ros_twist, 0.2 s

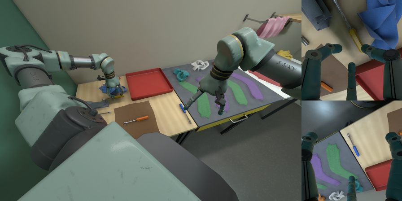R 449 55 231, 0 0 -100, 0 100 0, 142, tips 0 -82 147, 71 41 147, -71 41 147. L 313 559 66, 0 0 -100, 56 83 0, 47, tips 0 31 147, 27 -16 147, -27 -16 147. Base. Camera 84 53 590, 49 41 -77, 64 -77 0

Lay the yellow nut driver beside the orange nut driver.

right_twist: {linear: {x: 0.000, y: 0.000, z: 0.000}, angular: {x: 0.00, y: 0.00, z: 0.00}}
right_gripper: {position: 0.142}
right_thumb: {thumb_x: 0.000, thumb_y: 0.000, thumb_z: 0.000}
right_index: {index_x: 0.000, index_y: 0.000, index_z: 0.000}
right_middle: {middle_x: 0.000, middle_y: 0.000, middle_z: 0.000}
left_twist: {linear: {x: 0.002, y: 0.040, z: -0.009}, angular: {x: 0.00, y: 0.00, z: 0.00}}
left_gripper: {position: 0.046}
left_thumb: {thumb_x: 0.000, thumb_y: 0.000, thumb_z: 0.000}
left_index: {index_x: 0.000, index_y: 0.000, index_z: 0.000}
left_middle: {middle_x: 0.000, middle_y: 0.000, middle_z: 0.000}
cmd_vel: {linear: {x: 0.000, y: 0.000}, angular: {z: 0.00}}
